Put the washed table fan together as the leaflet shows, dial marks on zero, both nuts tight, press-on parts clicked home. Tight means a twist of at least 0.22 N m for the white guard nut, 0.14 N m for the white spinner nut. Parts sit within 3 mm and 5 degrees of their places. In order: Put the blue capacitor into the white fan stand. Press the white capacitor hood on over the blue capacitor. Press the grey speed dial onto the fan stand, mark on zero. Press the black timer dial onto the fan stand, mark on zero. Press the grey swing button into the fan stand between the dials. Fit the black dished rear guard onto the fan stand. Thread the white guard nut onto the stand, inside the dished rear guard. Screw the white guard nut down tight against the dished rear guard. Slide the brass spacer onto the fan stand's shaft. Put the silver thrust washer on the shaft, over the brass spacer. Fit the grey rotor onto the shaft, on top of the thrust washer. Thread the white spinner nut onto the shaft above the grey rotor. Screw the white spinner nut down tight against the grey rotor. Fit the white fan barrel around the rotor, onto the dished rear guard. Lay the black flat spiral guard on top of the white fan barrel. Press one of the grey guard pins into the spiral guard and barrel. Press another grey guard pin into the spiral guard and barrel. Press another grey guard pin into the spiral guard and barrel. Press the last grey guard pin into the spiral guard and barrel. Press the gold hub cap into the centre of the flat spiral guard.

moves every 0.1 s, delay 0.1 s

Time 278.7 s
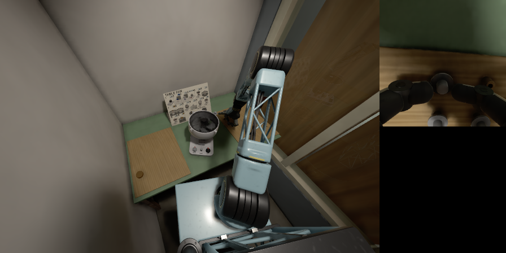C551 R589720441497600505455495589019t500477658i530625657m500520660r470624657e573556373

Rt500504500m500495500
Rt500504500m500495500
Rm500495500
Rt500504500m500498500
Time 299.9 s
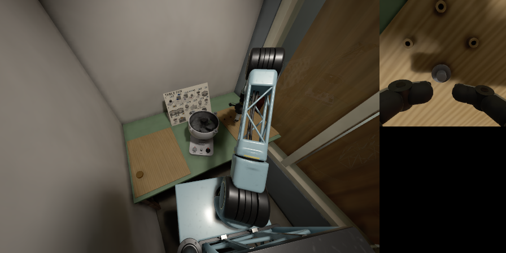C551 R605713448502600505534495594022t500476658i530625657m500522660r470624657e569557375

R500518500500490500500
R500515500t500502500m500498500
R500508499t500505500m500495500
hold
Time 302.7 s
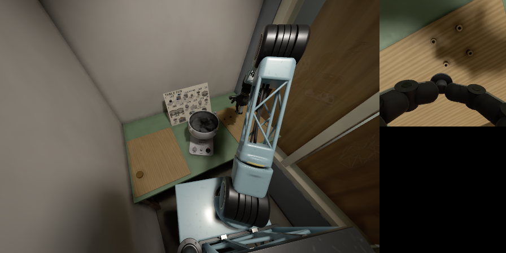C551 R595682442501600506508494599007t500483658i530599675m500513661r470603673e563535357

R450469470498488500500r500497501
R445476468498487500500i500498500r500496501
R444481467499487500500
R442484467499487501500
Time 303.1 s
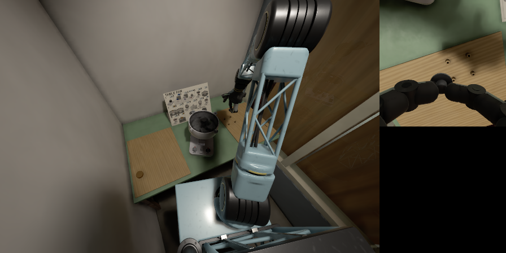C551 R575668430501600506492495600007t500483658i530595676m500513661r470598675e554522343

R443485466498487501500
R443485466498487500500
R443485466499487500500
R442485466499487500500
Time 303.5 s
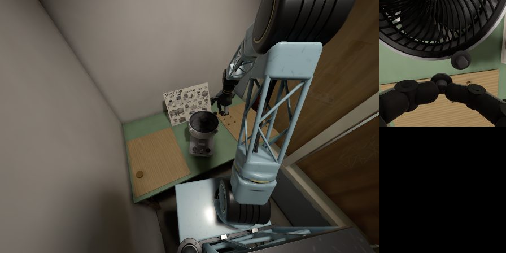C551 R552662417500600505474495596007t500483658i530595676m500513661r470595676e546514329

R443485467498487500500
R443485467498487500500
R443485467499487500500
R443484466499487501500
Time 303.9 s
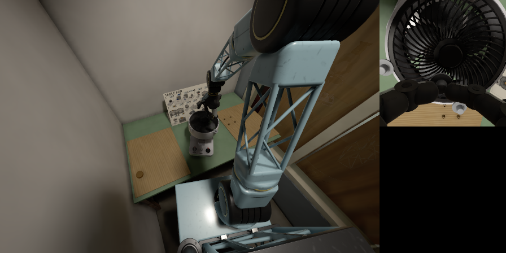C551 R529656403500600504456496590007t500483658i530595676m500513661r470595676e539508316

R445487468499487501500
R452498472499488500500
R461509477499491500500
R477518487499495501500
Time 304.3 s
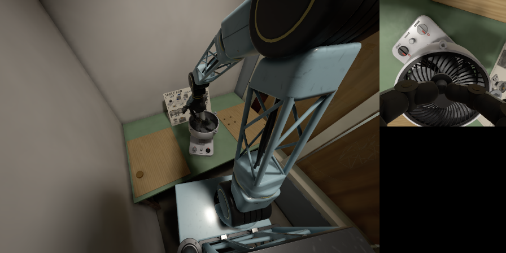C551 R506651390500600504441497580007t500483658i530595676m500513661r470595676e535505306

R491521496499498501500
R500515500
hold
hold
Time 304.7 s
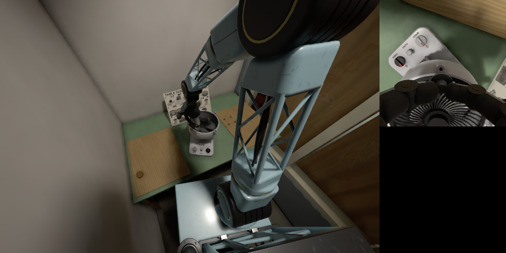C551 R500658387499600503437498578007t500483658i530595676m500513661r470595676e533506310

hold
hold
R500510500
R500518500
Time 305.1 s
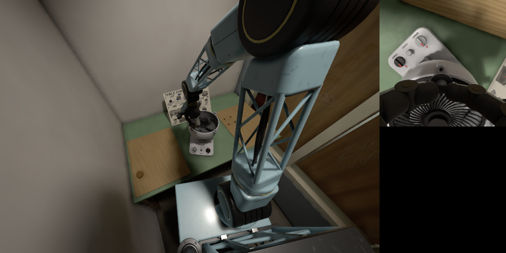C551 R500658387499600503437497578007t500483658i530595676m500513661r470595676e533506310

R500520501
R500514501
R501511500
R500509500
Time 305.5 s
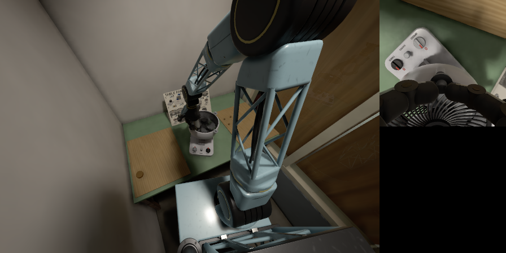C551 R500665387499600502437498578007t500483658i530595676m500513661r470595676e531508316

R500506500
hold
hold
hold
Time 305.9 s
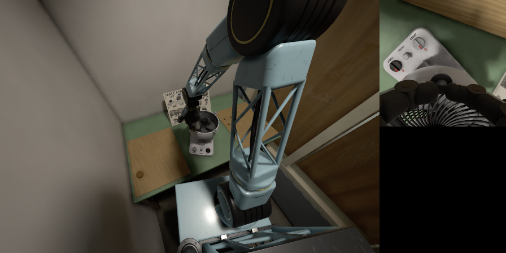C551 R500667387499600503437497578007t500483658i530595676m500513661r470595676e531509318

R500504500t500511494i500502500m500482489r500501500
R500508500t500514492i500501500m500478485
R500511500m500477485
R500511500i500498501r500499501
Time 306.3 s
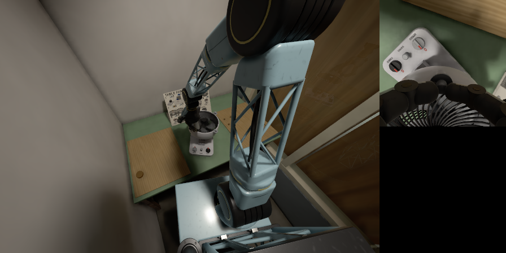C551 R500669387499600503437497578007t500483658i530597675m500513660r470596675e531510319

R500513500
R500513500
R500512500
R500511500
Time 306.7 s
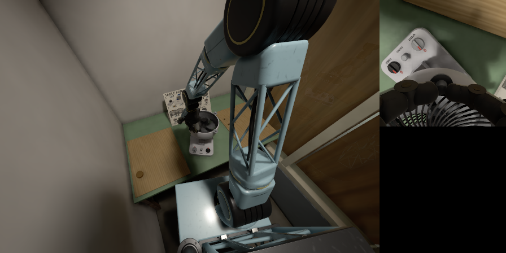C551 R500671387499600503437497578007t500483657i530595676m500513660r470595676e530510321

R500507500
R500503500
R500499500
R500496500
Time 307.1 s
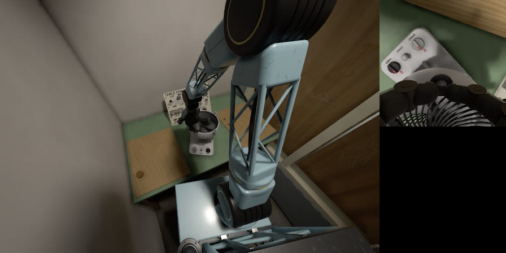C551 R500670387499600503437497578007t500482657i530595676m500513659r470595676e530510320

R500496500
hold
hold
R500500500t500508496m500488493
R500502500t500500499m500500499
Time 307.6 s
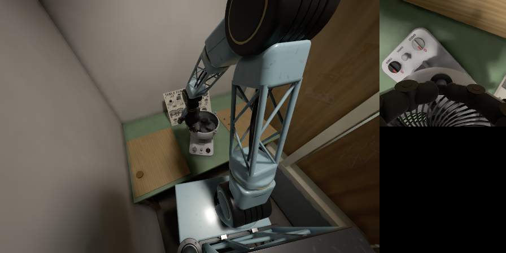C551 R500670387499600503437497578006t500483659i530595676m500512661r470595676e530510319

Rt500499500m500501500
hold
R500497500t500498500m500502500
R500491500t500499500m500501500
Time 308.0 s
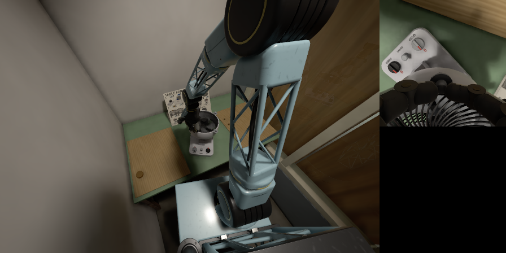C551 R500670387499600503437497578007t500482658i530595676m500513661r470595676e530510319

R498481498500496501500t500496500i500507497m500505500r500507497
R494476495500489501500t500494500i500517491m500508500r500517491
R486484490500475500500t500491500i500520488m500510500r500517490
R478498485500462500500t500489500i500520486m500511500r500515490
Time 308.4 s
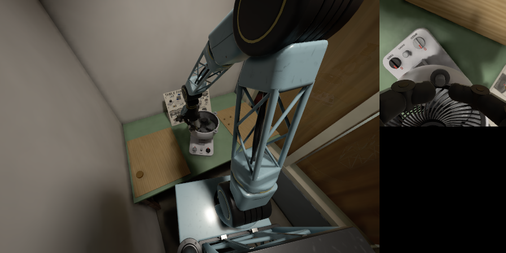C551 R499662386498600503429496570017t500478658i530605672m500518661r470606671e532508314

R474508483500455500500t500488501i500514490m500511499r500511491
R474511482500454500500t500488502i500510492m500512500r500512491
R474513482499454501500t500490504m500510502r500509493
R473514482499454501500t500494502i500503497r500506495
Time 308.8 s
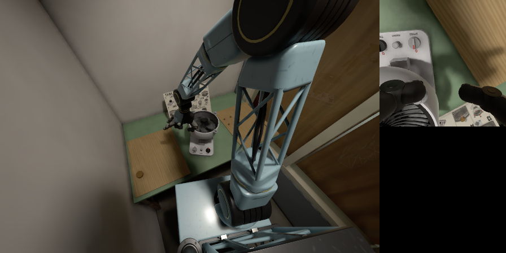C551 R488665379497600501401497514043t500466659i530622659m500532660r470621660e532508315

R474513483499455501500
R474513482500455501500
R473513482500454501500r500503497
R473513482499454501500
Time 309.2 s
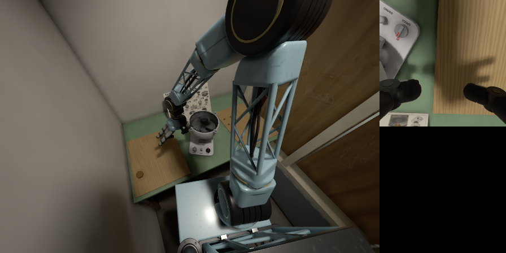C551 R477671371496600498413496451051t500461661i530624657m500536663r470621660e532511321

R473512482499455501500
R473513482499455501500
R470515480499455501500
R466517477499455500500r500504496
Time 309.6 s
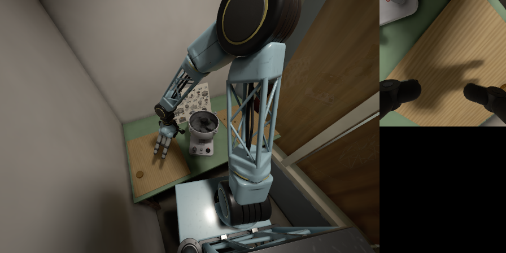C551 R466676364498600495462495408051t500461661i530625657m500536663r470622659e529515330

R459519473500458500500
R453522468500463500500
R449524466499475500500
R448524465499487501500
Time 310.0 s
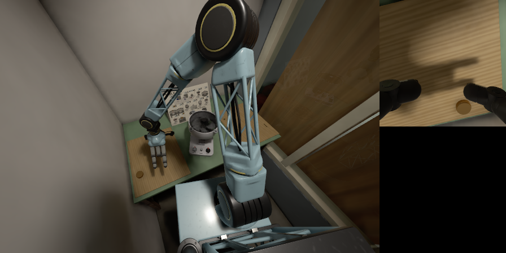C551 R449685352502600494518494402052t500461661i530625657m500536663r470622659e520523341

R449524465500495501500
R450524465e446520496
R449524465
R450525466
